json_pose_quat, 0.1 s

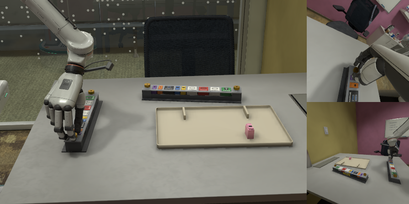R 477 -246 67, 0 0 -100, -43 -90 0, 28, tips 22 42 176, 34 91 178, 8 91 177, -14 57 94, -31 56 84. Base. Camera 624 -1525 741, 9 91 -41, 99 -11 -2
{"arm": {"position": [0.477, -0.246, 0.067], "rotation": [0.001, -0.975, 0.223, 0.003], "gripper": 0.028, "thumb": [0.022, 0.042, 0.176], "index": [0.034, 0.091, 0.178], "middle": [0.008, 0.091, 0.177], "ring": [-0.014, 0.057, 0.094], "little": [-0.031, 0.056, 0.084]}, "base": [0.000, 0.000, 0.000]}

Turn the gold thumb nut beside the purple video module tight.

{"arm": {"position": [0.477, -0.245, 0.067], "rotation": [-0.002, -1.000, 0.019, 0.000], "gripper": 0.023, "thumb": [0.022, 0.046, 0.176], "index": [0.034, 0.087, 0.178], "middle": [0.009, 0.087, 0.177], "little": [-0.030, 0.055, 0.085]}}
